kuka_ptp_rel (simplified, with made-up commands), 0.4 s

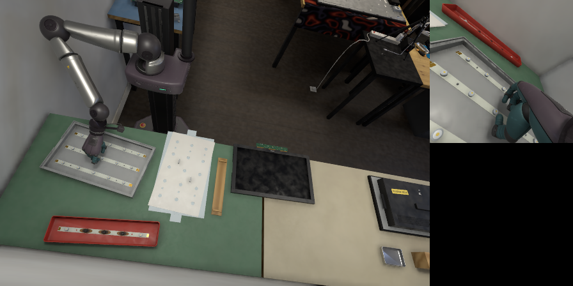R joints 75 81 58 119 -148 41 81, 488 -134 878, 5 -4 -100, 100 -8 5, 15, tips 17 26 106, 17 68 108, 6 43 74, -9 40 66, -21 39 60. Torso joints 799. Base. Camera 852 314 1922, -48 7 -87, -16 97 16

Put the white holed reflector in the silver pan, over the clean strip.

PTP_REL {A1 9.58, A2 9.54, A3 3.92, A4 4.80, A5 -11.17, A6 3.11, A7 -2.51}
GRIP(14.6)
SET_index({index_x 0.0, index_y -0.9, index_z -0.2})
SET_torso({t1 -0.8})
